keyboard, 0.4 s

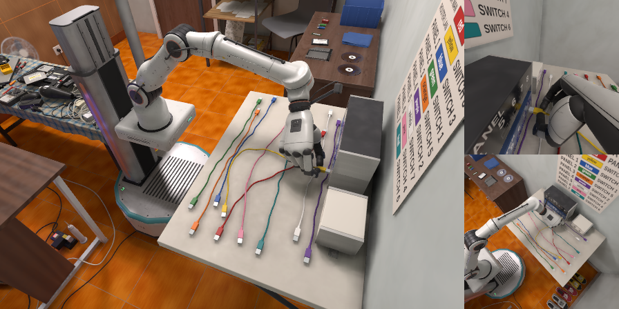R 233 668 544, 42 87 -25, -47 -3 -88, 0, tips 26 51 154, 26 82 156, 9 64 89, -14 62 79, -32 60 72. Base. Camera 698, -4 73 68, 100 5 0

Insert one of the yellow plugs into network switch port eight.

> d3 f1 s1 q1 l1 x1
